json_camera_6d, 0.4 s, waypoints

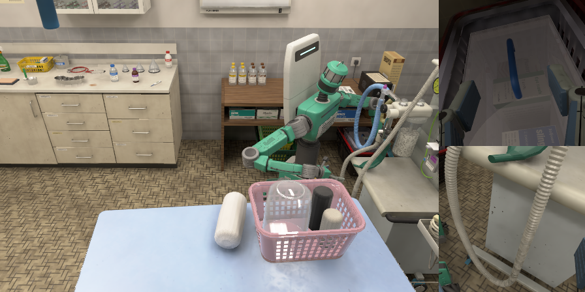R 680 160 1938, 87 9 49, 39 50 -77, 116. L 1307 -75 2915, 1 -17 99, 100 1 -1, 67. Base. Camera 1908, 0 -84 -54
{"right": {"position": [0.680, 0.160, 1.938], "rotation": [0.316, -0.862, -0.397, 0.388, 0.499, -0.775], "gripper": 0.116}, "left": {"position": [1.307, -0.075, 2.915], "rotation": [0.005, -0.986, -0.167, 1.000, 0.006, -0.007], "gripper": 0.067}, "base": [0.000, 0.000, 0.000]}

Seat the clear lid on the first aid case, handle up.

{"right": {"position": [0.680, 0.161, 1.938], "rotation": [0.315, -0.862, -0.398, 0.388, 0.499, -0.775], "gripper": 0.116}, "left": {"position": [1.306, -0.083, 2.825], "rotation": [-0.017, -0.986, -0.168, 1.000, -0.017, -0.001], "gripper": 0.090}, "base": [0.000, 0.000, 0.000]}
